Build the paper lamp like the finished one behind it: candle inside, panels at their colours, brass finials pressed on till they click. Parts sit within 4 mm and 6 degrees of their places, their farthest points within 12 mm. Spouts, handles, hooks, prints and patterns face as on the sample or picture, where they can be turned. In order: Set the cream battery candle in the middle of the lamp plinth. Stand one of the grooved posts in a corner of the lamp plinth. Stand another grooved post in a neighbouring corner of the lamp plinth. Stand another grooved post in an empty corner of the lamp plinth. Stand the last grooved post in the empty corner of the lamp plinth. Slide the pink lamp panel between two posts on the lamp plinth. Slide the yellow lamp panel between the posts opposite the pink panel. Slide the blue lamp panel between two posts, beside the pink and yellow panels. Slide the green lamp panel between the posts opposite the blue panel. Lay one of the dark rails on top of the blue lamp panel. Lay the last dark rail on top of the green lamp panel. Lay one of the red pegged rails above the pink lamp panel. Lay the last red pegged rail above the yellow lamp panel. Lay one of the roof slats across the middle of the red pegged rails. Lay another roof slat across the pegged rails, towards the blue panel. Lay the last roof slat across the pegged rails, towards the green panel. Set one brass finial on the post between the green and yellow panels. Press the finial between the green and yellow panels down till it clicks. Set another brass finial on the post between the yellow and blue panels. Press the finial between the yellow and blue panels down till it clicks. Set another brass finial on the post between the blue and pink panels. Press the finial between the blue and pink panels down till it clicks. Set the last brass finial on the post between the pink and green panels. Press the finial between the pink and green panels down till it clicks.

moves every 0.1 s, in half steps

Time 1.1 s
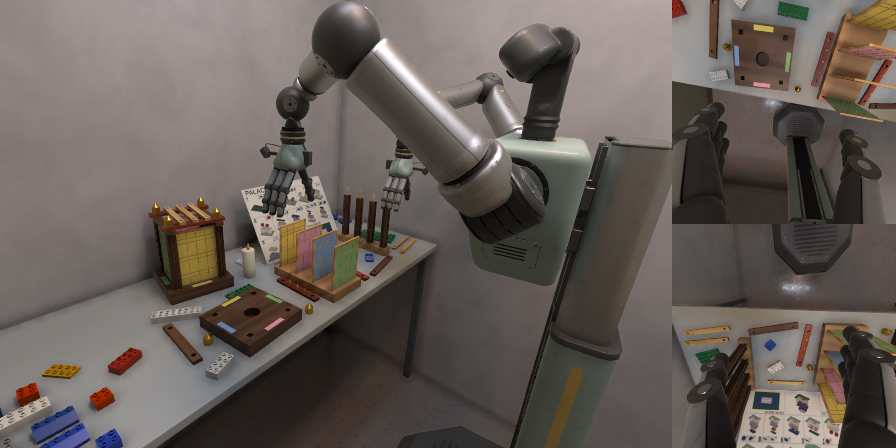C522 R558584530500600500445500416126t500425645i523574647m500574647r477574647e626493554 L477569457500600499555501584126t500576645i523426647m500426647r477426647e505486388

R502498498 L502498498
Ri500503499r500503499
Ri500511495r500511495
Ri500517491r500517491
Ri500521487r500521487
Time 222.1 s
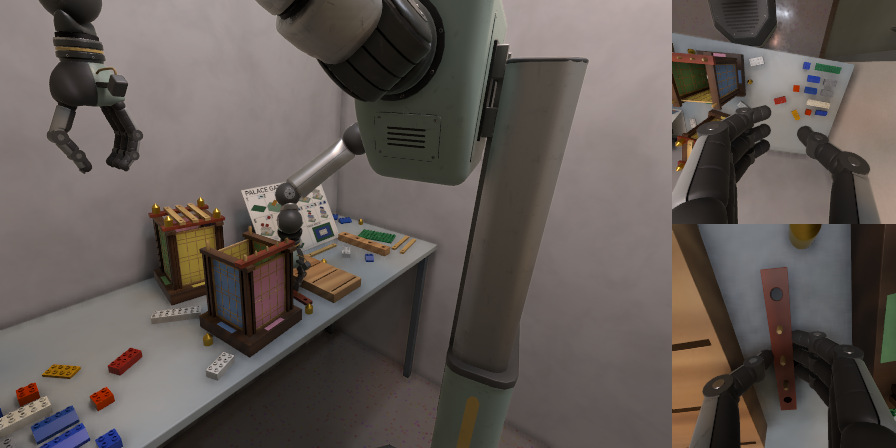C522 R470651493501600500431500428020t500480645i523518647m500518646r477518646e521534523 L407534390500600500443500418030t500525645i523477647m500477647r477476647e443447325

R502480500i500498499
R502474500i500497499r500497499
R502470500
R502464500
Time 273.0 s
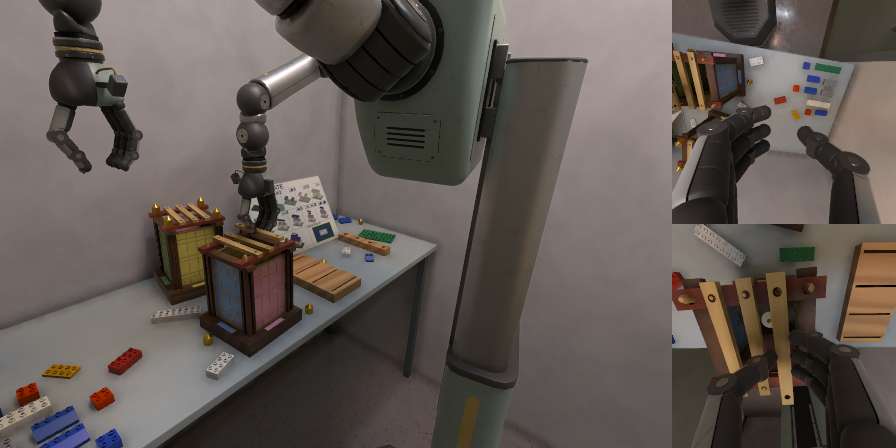C522 R453586461502600499558500581013t500483645i523514647m500515646r477515646e494479511 L407534390500600500443500418030t500525645i523477647m500477647r477476647e443447325

R504504500498500502500
R504508500
R504512500e496504494
R504512500
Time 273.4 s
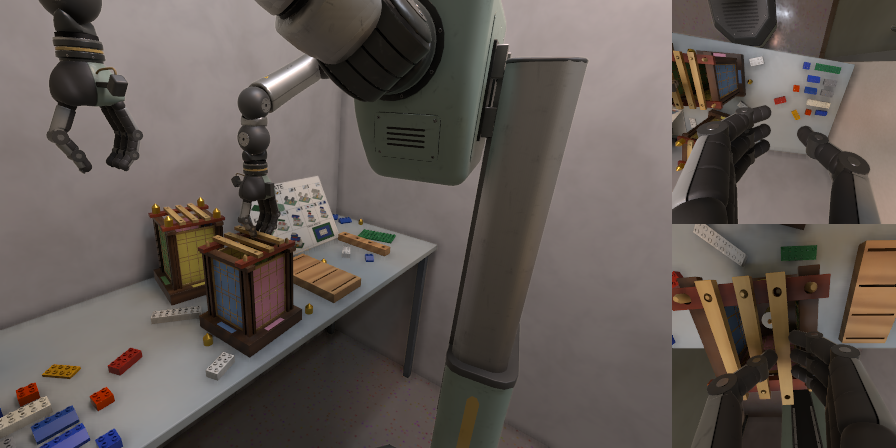C522 R453588461501600498558501581013t500483645i523514646m500515646r477515646e494480512 L407534390500600500443500418030t500525645i523477647m500477647r477476647e443447325

R502512500
R502512500
R504510500
R504506502
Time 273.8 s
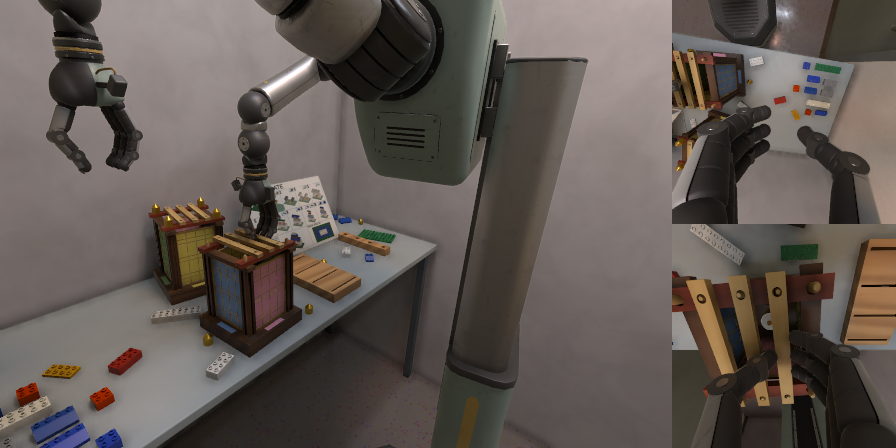C522 R453590461501600498558501581013t500483645i523514646m500514646r477515646e493482511 L407534390500600500443500418030t500525645i523477647m500477647r477476647e443447325

hold
hold
R504500502t500503499i500498500m500499500r500499500
R506500504t500501500i500499500m500500501r500500501
Rt500499500i500501500m500501500r500501500
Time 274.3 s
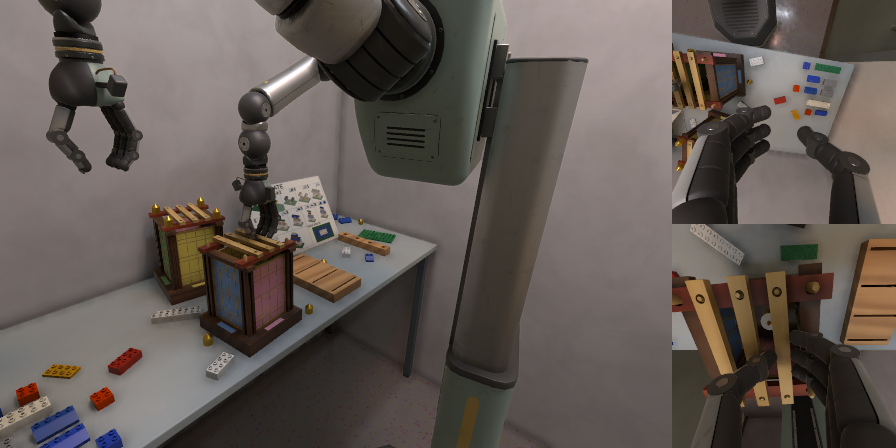C522 R453591461501600498558501581014t500483645i523514647m500515647r477515647e493482511 L407534390500600500443500418030t500525645i523477647m500477647r477476647e443447325

R504498504
R504484502t500499500i500502500m500501500r500501500
R504468502t500499500m500502500r500502500
R504460502t500497500i500503500m500503500r500503500
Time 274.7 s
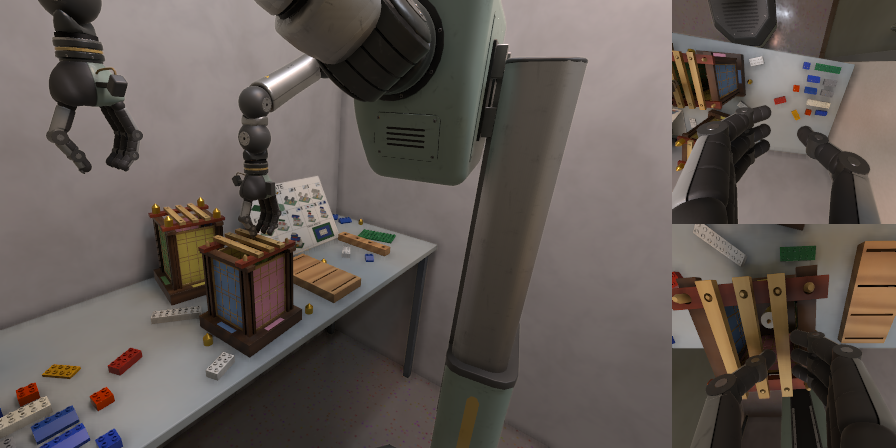C522 R453586461501600498558501581017t500481645i523516647m500516647r477516647e494480512 L407534390500600500443500418030t500525645i523477647m500477647r477476647e443447325

R502462502i500503500m500503500
R502476502r500502500
R504490500
Ri500501500m500501500r500501500
hold
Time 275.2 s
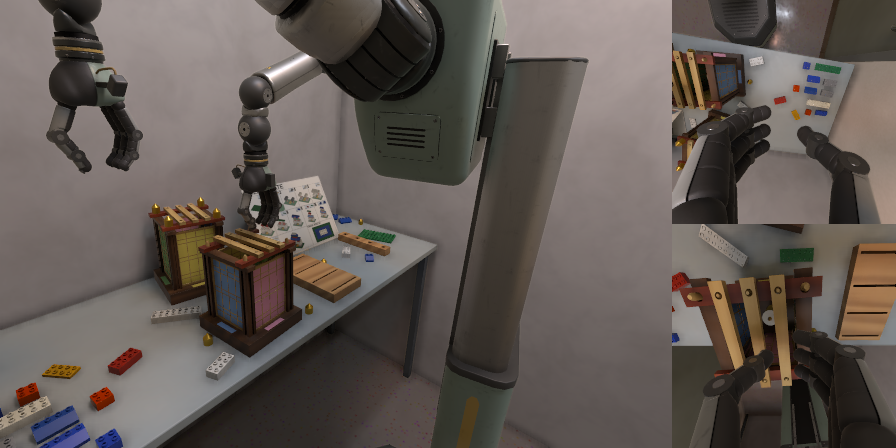C522 R453582461501600498558501581022t500479645i523519647m500519647r477519647e495477513 L407534390500600500443500418030t500525645i523477647m500477647r477476647e443447325

Ri500501500m500501500r500501500
Rt500492502i500512503m500508502r500512503
Rt500475505i500539504m500525505r500539504
Rt500460503i500562494m500543502r500562494
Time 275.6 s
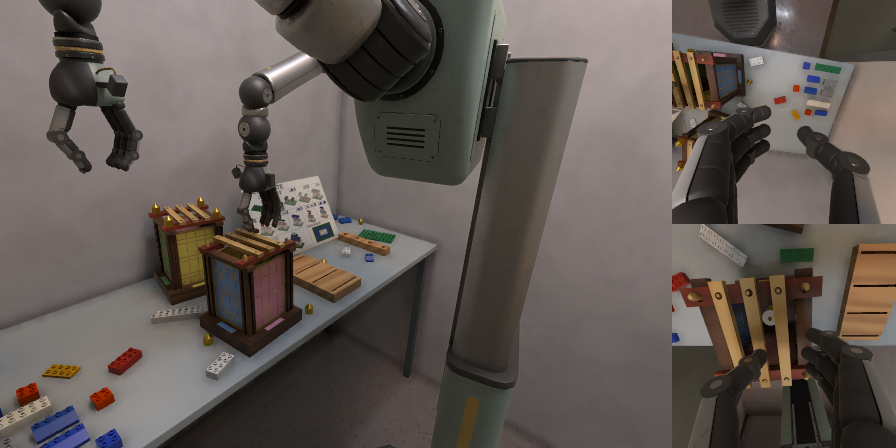C522 R453582461501600498558501581039t500471648i523533650m500528649r477533650e495477513 L407534390500600500443500418030t500525645i523477647m500477647r477476647e443447325

Rt500455498i500566481m500545497r500566481
Ri500547479m500532495r500547479
Ri500521488m500516496r500522488
Rt500490496i500510493r500510492
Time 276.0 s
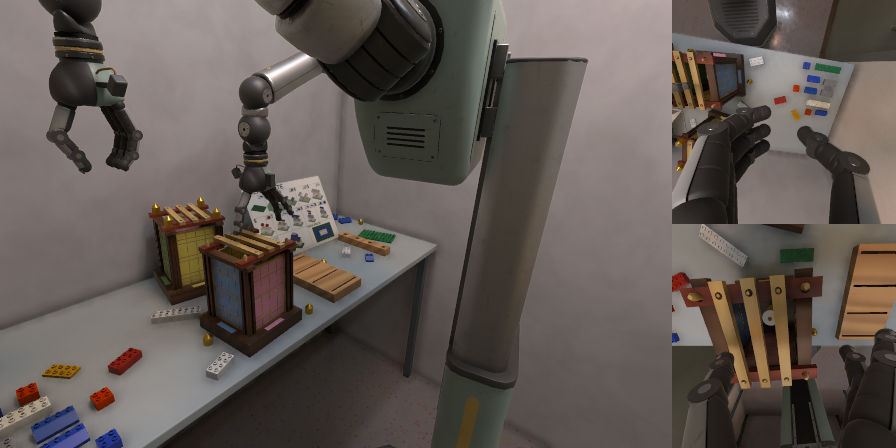C522 R453582461501600498558501581126t500429647i523599633m500573647r477599632e495477513 L407534390500600500443500418030t500525645i523477647m500477647r477476647e443447325

Rt500494498
R504496500t500498499m500499500
R506486502500504500500t500503499m500495500
R512474506500508500500t500508500m500492500
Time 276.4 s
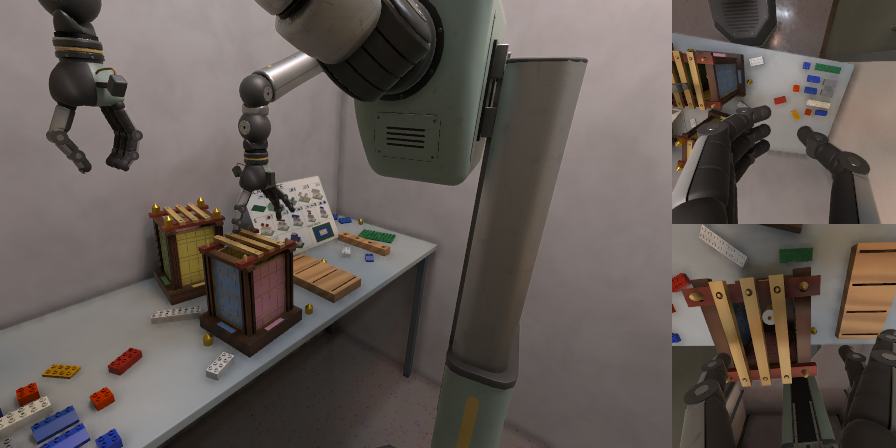C522 R454580461501600498560501580123t500428645i523601631m500570647r477602629e495476513 L407534390500600500443500418030t500525645i523477647m500477647r477476647e443447325

R526470510500512500500t500510500m500490500
R542472514500514500500t500510500m500490500
R560478520500520500500t500508499m500490499
R574484525500528500500t500507499m500489499
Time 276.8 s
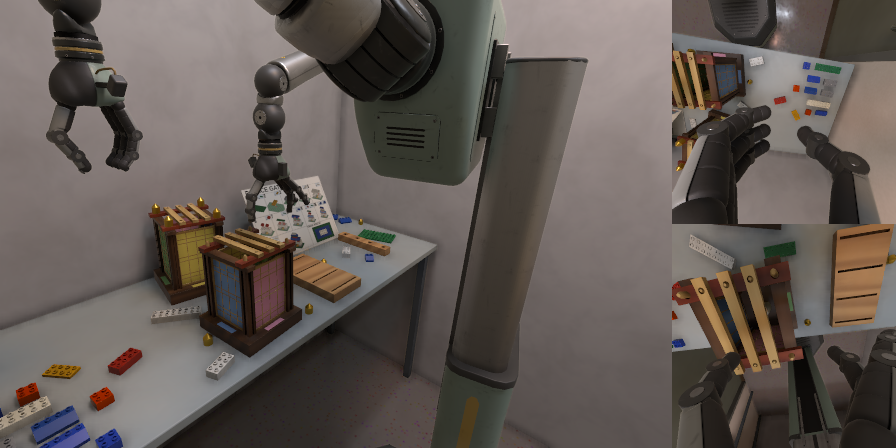C522 R464575464501600498570501572099t500440645i523601631m500557647r477602629e501473519 L407534390500600500443500418030t500525645i523477647m500477647r477476647e443447325

R584494527502532500500t500506500m500489500
R584504527502534500500t500506500m500489500
R576516523500532500500t500507500m500489500e538510538
R566526522500530500500t500508500m500489500
